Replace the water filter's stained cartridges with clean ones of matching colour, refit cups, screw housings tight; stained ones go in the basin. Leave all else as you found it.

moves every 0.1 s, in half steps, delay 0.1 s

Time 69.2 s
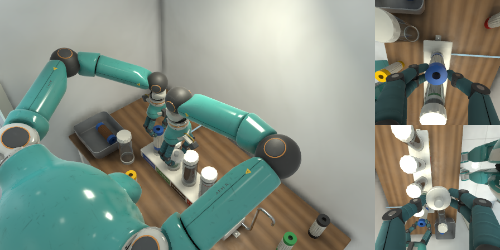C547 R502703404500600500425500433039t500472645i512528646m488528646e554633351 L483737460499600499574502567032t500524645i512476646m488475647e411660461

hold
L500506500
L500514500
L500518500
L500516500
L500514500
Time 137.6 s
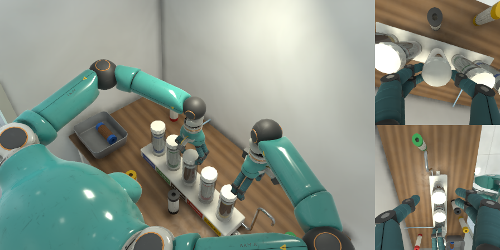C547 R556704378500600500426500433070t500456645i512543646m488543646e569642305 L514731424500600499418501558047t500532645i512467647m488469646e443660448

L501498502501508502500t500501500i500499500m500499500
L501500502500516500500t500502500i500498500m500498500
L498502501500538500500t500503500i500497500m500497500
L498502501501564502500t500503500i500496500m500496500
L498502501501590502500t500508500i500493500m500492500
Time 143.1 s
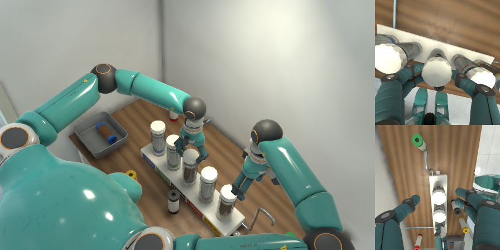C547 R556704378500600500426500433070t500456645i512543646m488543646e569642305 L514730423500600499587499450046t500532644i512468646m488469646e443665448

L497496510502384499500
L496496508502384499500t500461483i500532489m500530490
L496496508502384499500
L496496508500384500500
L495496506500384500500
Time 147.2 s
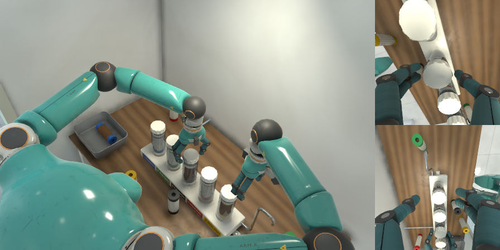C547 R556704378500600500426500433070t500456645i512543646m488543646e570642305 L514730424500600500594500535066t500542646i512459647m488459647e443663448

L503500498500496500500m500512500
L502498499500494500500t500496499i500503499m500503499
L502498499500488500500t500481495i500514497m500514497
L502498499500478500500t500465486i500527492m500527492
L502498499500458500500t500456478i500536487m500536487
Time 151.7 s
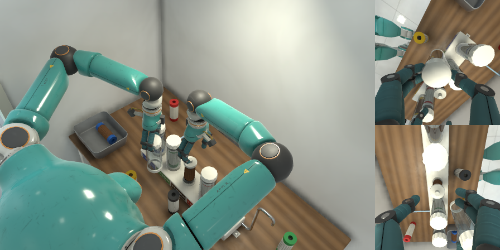C547 R516720422501600500426500433070t500456645i512543646m488543646e555647358 L479721431499600498537502593047t500532645i512468646m488468646e412657460

R488504514 L466582518500564500500
L480574510500552500500e482532503
L491556504500532500500
L498536501
L500524500
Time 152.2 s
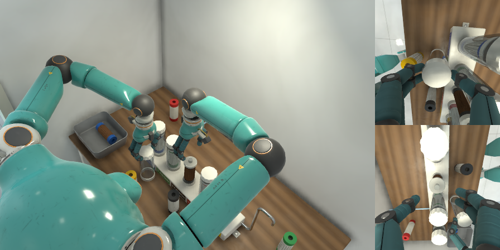C547 R514721425501600500426501433070t500456645i512543646m488543646e552649362 L473740435499600499574502567047t500532645i512468646m488468646e405668462

L501516502
L500510500
R500500500498500501500
hold
hold
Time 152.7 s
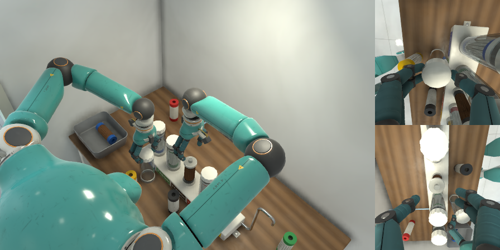C547 R514721425500600500426500433070t500456645i512543646m488543646e552649362 L473743435499600499574502567047t500531645i512468646m488468646e405670462

L500500500
hold
hold
hold
L500500500
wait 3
R502502499t500501500i500499500m500499500 Lt500465486i500531490m500530490
R502512499t500504500i500497500m500497500 L500502500t500482496i500515497m500515497
R503526500t500515498i500489499m500489499 Lt500501500i500500501m500500501
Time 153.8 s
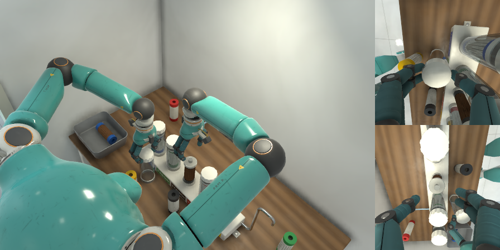C547 R514722425500600500426500433069t500457645i512543646m488542646e552649362 L473743435499600499574502567047t500532645i512468646m488468646e405670462

R504546502t500505500i500496500m500496500 Lt500502500i500499500m500499500
R506562501t500516498i500487499m500487499 L500504503500498500500t500503500i500497500m500497500
R503558500t500494501i500503501m500503501 Lt500503500i500496500m500496500
R503546500 L500500500500498500500t500508500i500491500m500491500
R501532502 L500488500t500509500m500491500
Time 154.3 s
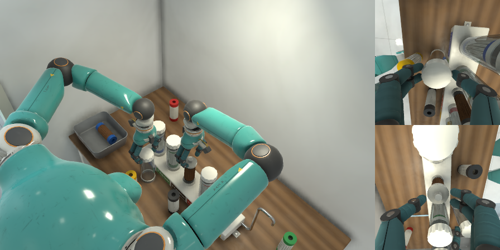C547 R515735425500600499426500433050t500467645i512534646m488534646e553656364 L473744435499600499573502568055t500536645i512464647m488464647e405670462

R500520500 L500476500m500494500
R500510500 L498458501m500498500
L497448500
L498454501
L498470501
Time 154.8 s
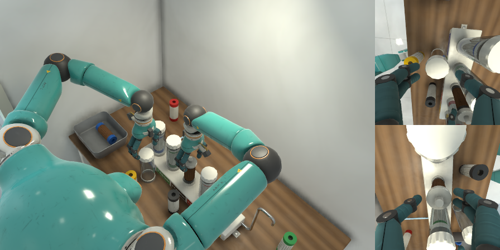C547 R515739425500600500426500433062t500460646i512539647m488539647e553659365 L473734435499600499573502568070t500544645i512457647m488457647e404666462

L500486500
hold
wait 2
Rt500508500i500492500m500492500
Rt500512500i500488500m500488500
Rt500512500i500488500m500488500
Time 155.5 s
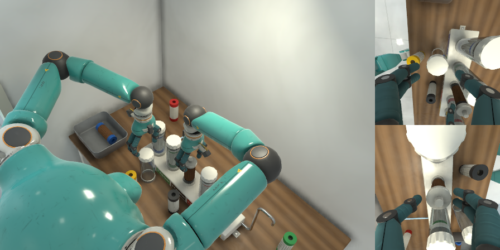C547 R515739425500600500426500433060t500461646i512538647m488538647e553659365 L472731435499600499573502568070t500544645i512457647m488457647e403664462

Rt500501500i500499500m500498500
Rt500505499i500497499m500496499
Rt500512496i500492497m500491497
Rt500519494i500487496m500486496
Rt500517495
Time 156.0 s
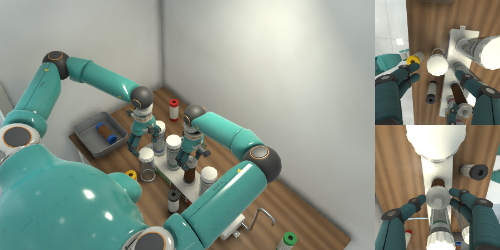C547 R515739425500600500426500433043t500470645i512530646m488530647e553659365 L472731435499600499573502568070t500544645i512457647m488457647e403664462

R500494500t500517495i500487497m500486496 L503496498495500496500
R500482500 L507488492488500491500
R499468498 L517476483477500479500
R496460495m500486497 L527462470462500466500
R492448486 L537452460451502454500
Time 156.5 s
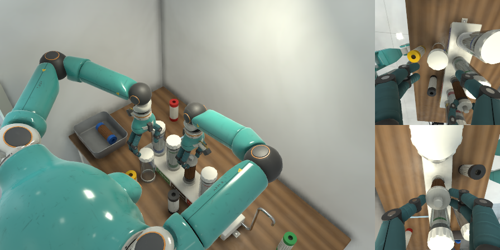C547 R515735425500600500426500433041t500471645i512529646m488529646e553657364 L475728433507599489573502568070t500544645i512457647m488457647e400664462

R484438475 L545448454446502448500
R475432459500500500500 L549452452444500447500
R467430445 L547458455446500450500
R464432437 L538466464457500459500
R462436439e503450470 L527476475471500471500
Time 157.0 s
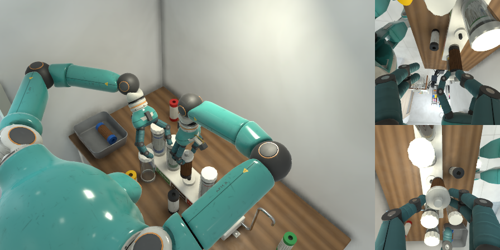C547 R510718416500600500426500433041t500471645i512529646m488529646e555646358 L487714420547570446575502567070t500544645i512457647m488457647e386677461

R469448448 L514488485485500484500
R479466465
R489482481
L500502500498500501500
hold
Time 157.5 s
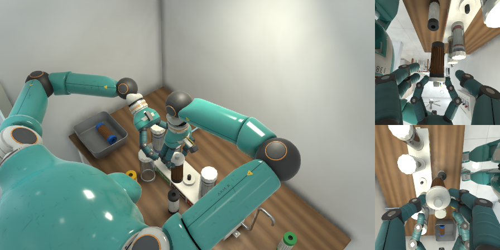C547 R502707404500600500426500433041t500471645i512529646m488529646e555637353 L491710416556555438574500567070t500544645i512457647m488457647e384683460

L500500500500500500500
hold
L503502498
L508506491
L516516481
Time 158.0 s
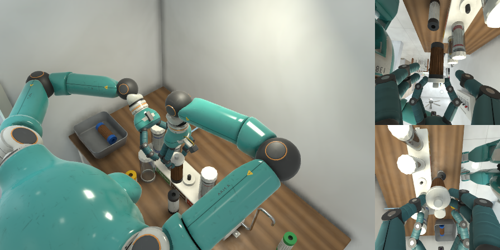C547 R502706404500600500426500433041t500471645i512529646m488529646e555637353 L492711416556555437574500567070t500544645i512457647m488457647e385684460

L527524470
L534530462
L536532461502500499500
L529528466e534508499
L521520477
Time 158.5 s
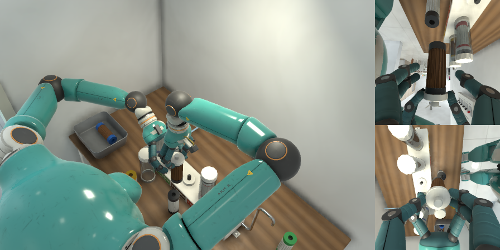C547 R502707404500600500426500433041t500471645i512529646m488529646e555637353 L500718407556555437575500566070t500544645i512457647m488457647e393688460

L509512488
L502506496
hold
hold
Rt500528489i500479494m500477493 Lt500491501i500508500m500508500
Rt500541479i500467488m500466487 Lt500487501i500512500m500512500
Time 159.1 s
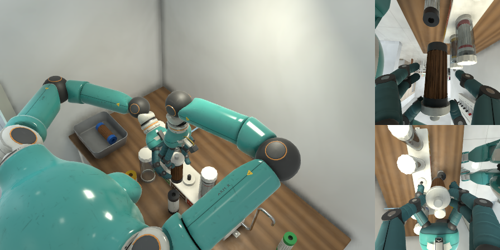C547 R502707404500600500426500433041t500471645i512529646m488529646e555637353 L502720404556555438575500567070t500544645i512457647m488457647e397688460

Rt500543477i500466487m500465485 Lt500488500i500512500m500512500
Ri500466487m500464485 Lt500488500i500512500m500512500
Lt500488500i500512500m500512500
Lt500494499i500504499m500504499
Lt500482494i500514496m500514496
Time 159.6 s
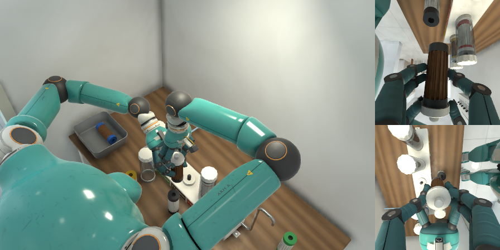C547 R502707404500600500426500433039t500472644i512528646m488528646e555637353 L502720404556555438575500567037t500527646i512472647m488474647e397688460

Lt500467484i500527490m500524491
R500496500 L500502500t500460476i500534485m500532486
R500492500 L500506500t500460476i500534485
R500490500 L500512500t500459476i500537484m500533485
R500486500 L498516501m500534485
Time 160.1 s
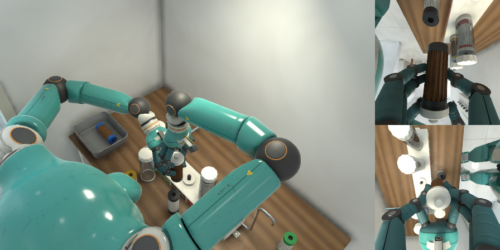C547 R502706404500600500426500433039t500472644i512528646m488529646e555637353 L502720404556554438575499567032t500524644i512473646m488475646e397688460

R500484500 L497518500
R500490500 L500510500i500539483m500528488
R500492500 L500510500t500465482i500535486m500524490
Lt500471487i500530489m500520493
Lt500472488i500529490m500518494
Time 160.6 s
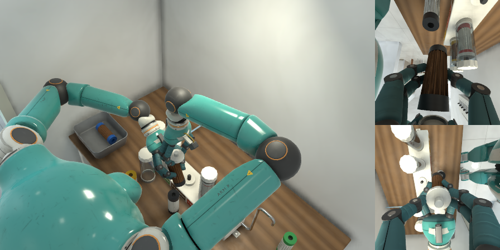C547 R502703404500600500426500433039t500472644i512528646m488529646e555636352 L502724404556555438575500567030t500523644i512473646m488479645e397691459

hold
hold
R512502493 L492500509
R530504483 L479498523500498503500
R552506469 L463494540495496514500
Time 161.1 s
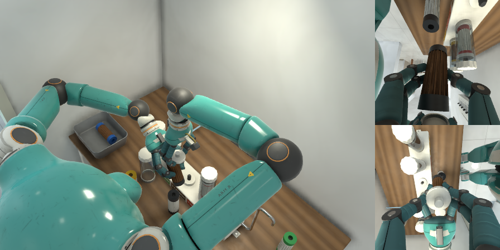C547 R504703403500600500426500433039t500472644i512528646m488529646e555636351 L500724406556555438574500567031t500523644i512472647m488478646e396691459

R572510456t500541478i500465486 L447490556490490527500
R586512449 L438484564488484544500
R591512445 L434476566484480556500t500471487i500530489m500520493
R593512444502500499500e529510401 L436480562486478558500t500467484i500533487m500523491
R593514444e522508402 L438488561489476556500t500464481i500536485m500526489
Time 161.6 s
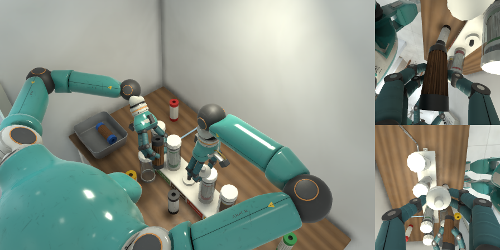C547 R525706390499600500426500433039t500472644i512528646m488528646e566639331 L485720422542566438559532574031t500523644i512473647m488479646e386680460

R588512447 L435494563491474559500t500462479i500537483m500527488
R580512453 L428498568492472563500i500537484
R559506466499500498500 L426496572495470564500t500463480
R536506478 L426504572498468564500
R516502491 L430516570500468564500
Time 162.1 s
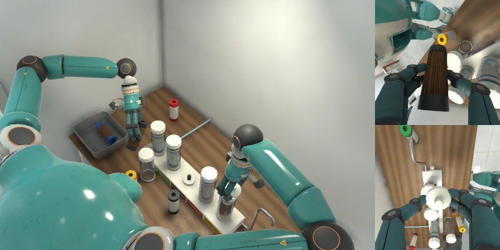C547 R546709377500600500426500433039t500472644i512528646m488528646e570642308 L465720440516578440511559580030t500523644i512473646m488479645e382668461

L432528566503468565500m500526489
L435542563508466564500
L438552561512466563500e527498503
L438556561514466562500t500464481e532502503
L438556561516468558500
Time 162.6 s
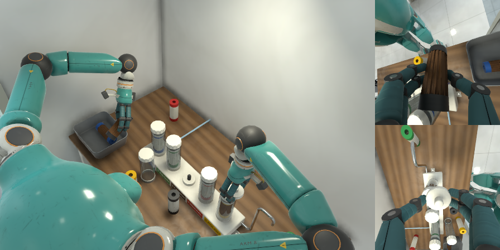C547 R547709377500600500426500433039t500472644i512528646m488528646e570643306 L446730458485582445452543577030t500523644i512473646m488479645e386666461

L437560559513476548500
L440556560511484532500
R500498500 L442552556506492515500t500466483i500535485m500524490
L447548549
L462538536
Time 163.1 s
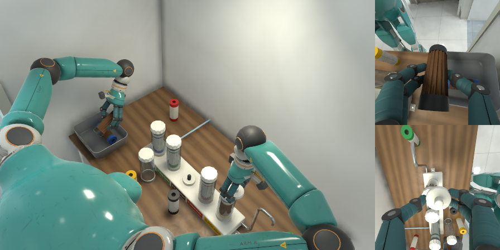C547 R547709377500600500426500433039t500472644i512528646m488528646e570642306 L429746474469579448430518569030t500523644i512473646m488479645e392671462

L480524520t500471487i500530488m500519493
L492512509t500474490i500528490m500517495
Lm500517494
Lt500474489
hold
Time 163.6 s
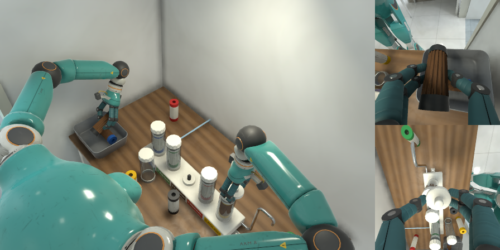C547 R547709377500600500426500433039t500472644i512528646m488528646e570642306 L424751478469580448430518569031t500524644i512473646m488479646e391675462

L500500500t500475489i500527490m500516494
L499510498
L499524496500502500500
L499544496500504500500
L499556496500506500500
L500550497
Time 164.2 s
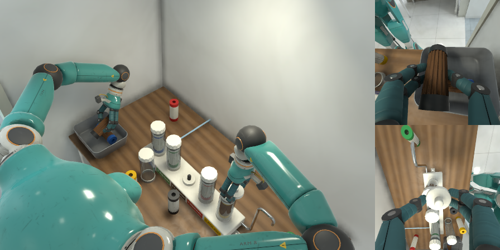C547 R547709377500600500426500433039t500472644i512528646m488528646e570642306 L424756477468580449431518570031t500524644i512473646m488479646e392677461

L500532500
L501514502
L500504500500502500500
Lt500475490m500515494
hold
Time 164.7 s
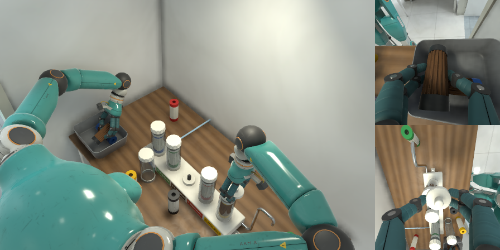C547 R547709377500600500426500433039t500472644i512528646m488528646e570642306 L424764477467580449433518572031t500524644i512473646m488479646e395682461

L500500500
L500502500
L500506500
L500510500
L500510500
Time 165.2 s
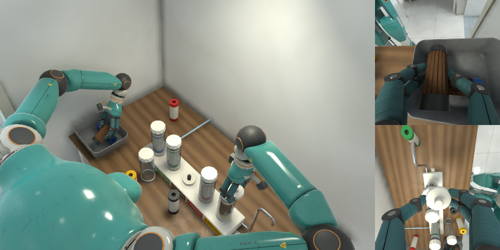C547 R547709377500600500426500433039t500472644i512528646m488528646e570642306 L424764477467580449433518572031t500524644i512473646m488479646e395683461

L501510502
L501510502
L500510500
L500510500
L500510500
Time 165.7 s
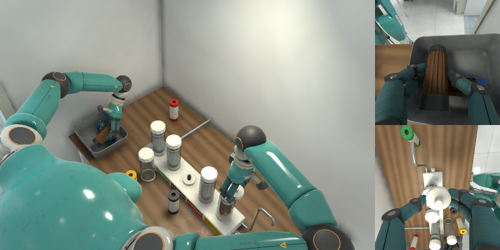C547 R547709377500600500426500433039t500472644i512528646m488528646e570642306 L424767477467579449433518572031t500524644i512473646m488479646e396685461

L500510500
L500510500
L498512501t500473489i500529489m500516495
L500498500t500467484i500533486m500520493
Lt500468484
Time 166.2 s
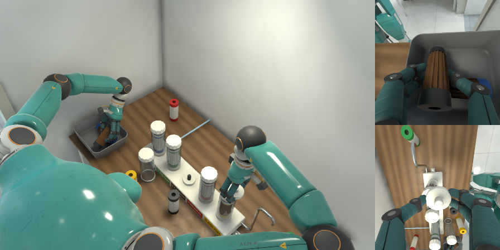C547 R547709377500600500426500433039t500472644i512528646m488528646e570642306 L424770477467580449433518572030t500523644i512473646m488480645e397686460

R500498500
Rt500541479m500463484 Li500534485
L500500500
hold
Lt500480492i500522493m500511496
L500498500500498500500t500496499i500504499m500502499
Lt500501500i500499500m500499500
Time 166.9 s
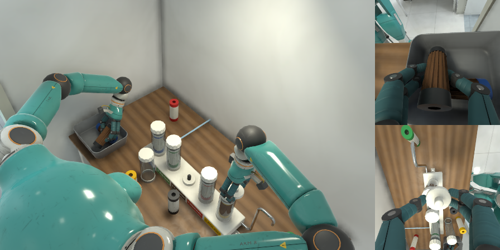C547 R547709377500600500426500433039t500472644i512528646m488528646e570642306 L424769477467580449433518572030t500523644i512473646m488480645e397686460

Lt500502500i500498500m500498500
L500500503500498500500t500503500i500497500m500497500
Lt500506500i500494500m500492500
L500494500t500510500i500492500m500487501
L502482499i500496500
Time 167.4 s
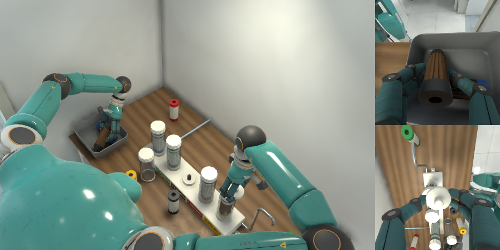C547 R547709377500600500426500433039t500472644i512528646m488528646e570642306 L424769477468580449432518571039t500528645i512469647m488476645e397686460

L502464499t500505501m500493501
L502442496
L507428490500502497500
L519432479500512490500
L531442465501522482500
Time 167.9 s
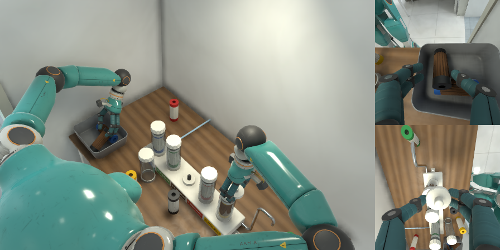C547 R547709377500600500426500433039t500472644i512528646m488528646e570642306 L425757476468580449432518571054t500536646i512464647m488465647e392678461

L548450450502528476500
L558452437501532474500
L565452430501534474500
L566454428502534476500
L566456428504536475500
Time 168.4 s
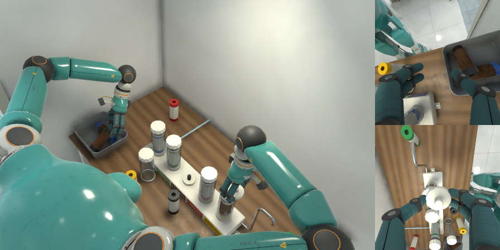C547 R547709377500600500426500433039t500472644i512528646m488528646e570642306 L439742462474587459459528587054t500536646i512464647m488465647e387668461

L568460427504538475500
L570468426505538476500
L571476425506538478500e547488503
L572480422506538481500
L572486422507538482500
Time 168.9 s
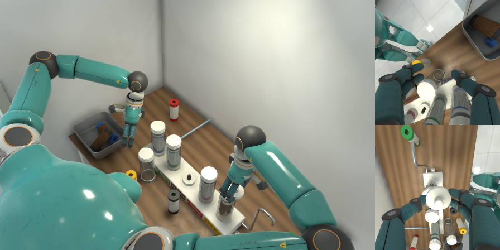C547 R547709377500600500426500433039t500472644i512528646m488528646e570642306 L458733442482594472499528596054t500536646i512464647m488465647e395664462

L573492421509540481500
L573496424509540481500
L575500422510540483500
L573506424509540486500
L571516425510540487500
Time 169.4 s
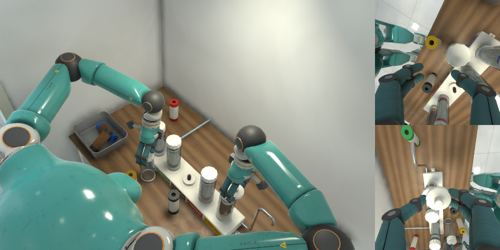C547 R547709377500600500426500433039t500472644i512528646m488528646e570642306 L478730420491599486539517590054t500536646i512464647m488465647e416664460

L568526427512540486500e593506464
L563530431512538489500
L554530442510532490500
L537522460507522492500
L522512479505512496500
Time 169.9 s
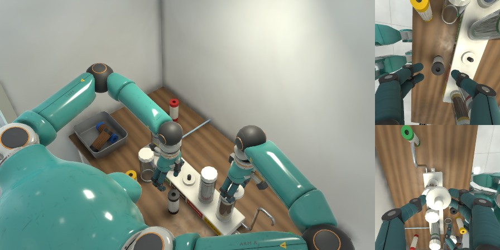C547 R547709377500600500426500433039t500472644i512528646m488528646e570642306 L496737401498600498570502571054t500536646i512464647m488465647e440667450

L508504491
hold
hold
hold
L501510502t500502500i500499500m500498500
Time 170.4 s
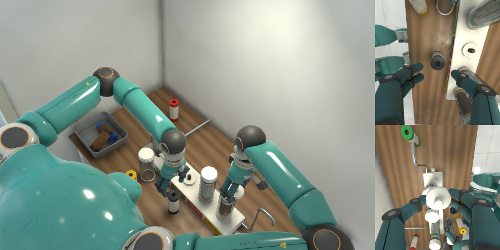C547 R547709377500600500426500433039t500472644i512528646m488528646e570642306 L499739398500600500574500567054t500536646i512464647m488465647e444667448

L501522502499502498500
L502540503
L502552503
L504552502
Rt500540480i500464485 L501544502
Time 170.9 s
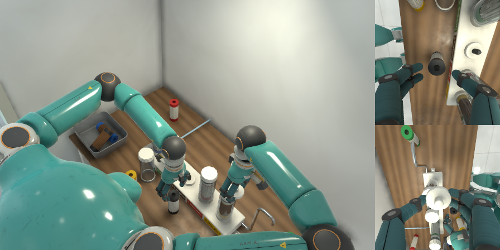C547 R547709377500600500426500433039t500472644i512528646m488528646e570642306 L500748399500600500574500567057t500537646i512464647m488464647e444673447

L501532502
L500522500500502500500
L500510500
L500504500500500500500
hold
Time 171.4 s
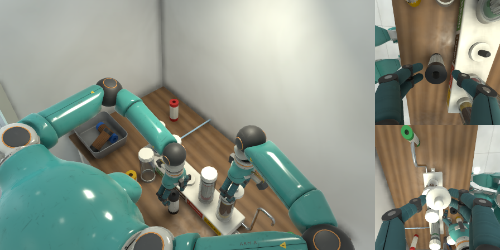C547 R547709377500600500426500433039t500472644i512528646m488528646e570642306 L500754399500600500575500566057t500537646i512464647m488464647e445677447

hold
Lt500496500i500504500m500504500
Lt500488500i500512500m500512500
Lt500488500i500512500m500512500
Lt500489500i500512500m500512500
Lt500488497i500509498m500509498
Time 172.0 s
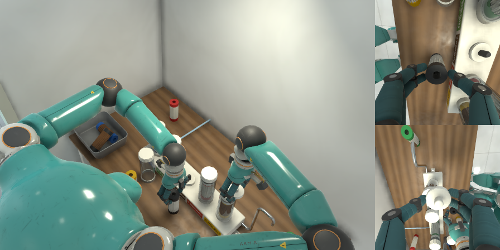C547 R547709377500600500426500433039t500472644i512528646m488528646e570642306 L500755399500600500575500566037t500528646i512473647m488473647e445677447

Lt500473488i500520493m500520493
L500498500t500460478i500530487m500530487
L500488500t500464481i500528488m500528488
L501474504t500465482i500529488m500529488
L502456513t500467484i500528489m500529489
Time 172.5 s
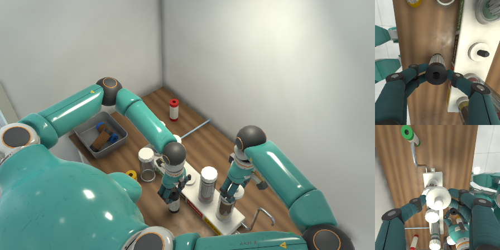C547 R547709377500600500426500433039t500472644i512528646m488528646e570642306 L500753399501600500575500566032t500524644i512475646m488475646e445677447

L508438524498500501500
L513430540497500502500
L515430554
L514434556500500503500
L514442552500500503500
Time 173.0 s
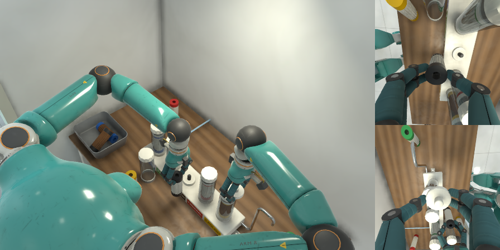C547 R547709377500600500426500433039t500472644i512528646m488528646e570642306 L503736409499600498575501566032t500524645i512475646m488475646e441668450

L510460537498500501500t500468485i500527489m500528489
L507476522
L503490510
hold
hold
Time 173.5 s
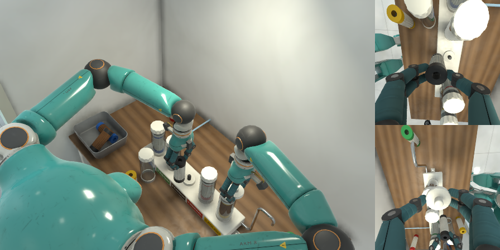C547 R547709377500600500426500433039t500472644i512528646m488528646e570642306 L505728417498600498575503566032t500524645i512475646m488475646e438663451

L509502506
L521506515
L535512527
L542516533503500500500
L535520527
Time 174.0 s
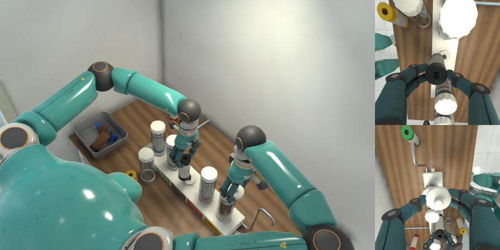C547 R547709377500600500426500433039t500472644i512528646m488528646e570642306 L510730421498600498575503566032t500524645i512475646m488475646e441664450

L522524516
L510524507
L504518502
L501514502
L500512500
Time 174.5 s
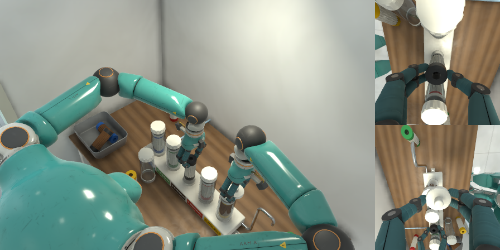C547 R547709377500600500426500433039t500472644i512528646m488528646e570642306 L514736424498600499575502566032t500524645i512475646m488475646e445667447

L500508500
hold
hold
hold
L499506498
L500514500
